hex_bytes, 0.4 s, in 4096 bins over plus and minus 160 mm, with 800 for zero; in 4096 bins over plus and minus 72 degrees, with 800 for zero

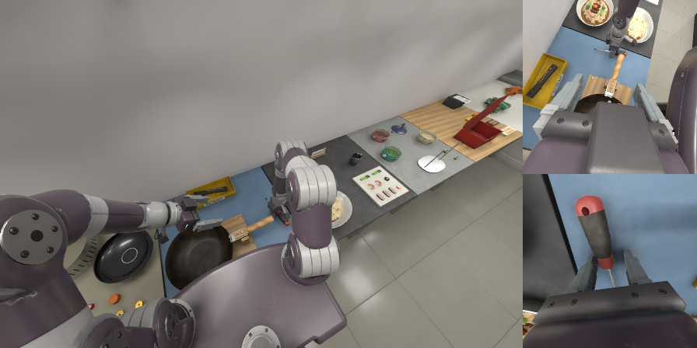R 84 875 416, 0 100 0, -84 1 -55, 50. L -172 549 265, 60 69 40, 57 -2 -82, 94. Base. Camera 893, 0 79 61, 100 0 0

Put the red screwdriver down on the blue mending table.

7D77C24E68008008007838018047FF80080080000E800800800
